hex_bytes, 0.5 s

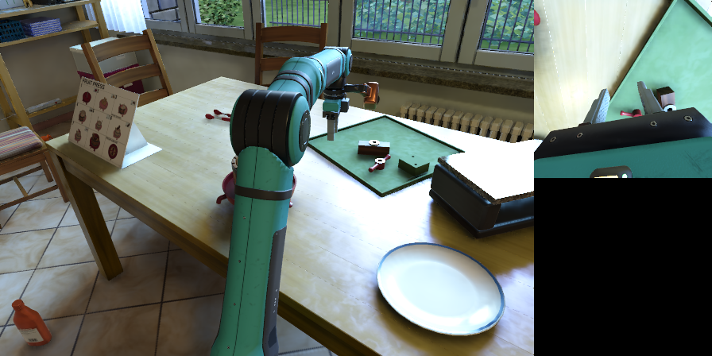R 179 530 1083, 0 100 -1, 32 1 95, 50. Camera 1431, -3 54 84, 100 6 0

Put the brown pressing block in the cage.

3ADB9D9A080B80D7608B9
